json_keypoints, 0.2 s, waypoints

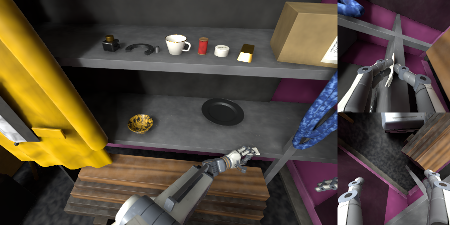R 571 -128 849, 0 0 -100, 0 100 0, 126, tips 0 -75 146, 12 74 147, -12 74 147. L 643 191 690, 95 -28 -10, -16 -20 -97, 1, tips 0 8 145, 12 -9 147, -12 -12 148. Camera 13 65 1415, 46 58 -67, 78 -63 0
{"right": {"points": [571.5, -127.7, 968.7, 571.4, -200.9, 848.8, 571.3, -54.8, 848.7], "thumb": [0.0, -74.9, 145.6], "index": [11.5, 73.6, 146.7], "middle": [-11.5, 73.6, 146.7]}, "left": {"points": [528.2, 224.8, 702.5, 641.0, 188.8, 680.1, 644.4, 193.1, 700.3], "thumb": [0.0, 7.7, 145.0], "index": [11.5, -8.6, 147.2], "middle": [-11.5, -12.1, 147.7]}}

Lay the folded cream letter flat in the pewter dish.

{"right": {"points": [571.8, -127.9, 968.8, 571.7, -201.0, 848.8, 571.7, -54.9, 848.8]}, "left": {"points": [528.9, 224.9, 724.6, 640.4, 187.5, 698.9, 644.7, 192.8, 717.7], "thumb": [0.0, 6.5, 144.5], "index": [11.5, -7.7, 146.9], "middle": [-11.5, -8.2, 146.6]}}
